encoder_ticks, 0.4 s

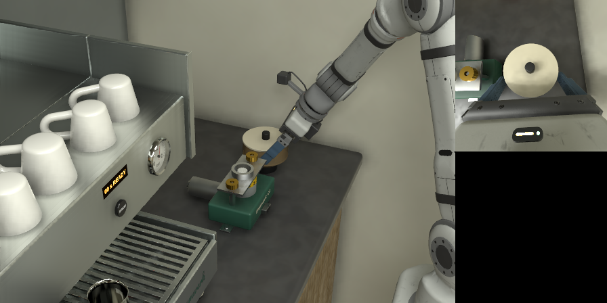R joints 45 21 120 63 27 -101, 499 -309 66, 57 1 -82, 1 -100 0, 110. Torso joints 502. Base. Camera 121 906 864, 32 -78 -54, -93 -37 0
2560,2285,3414,2767,2360,903,110,502,0,0,2048

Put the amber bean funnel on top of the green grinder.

2545,2323,3401,2815,2342,862,102,502,0,0,2048
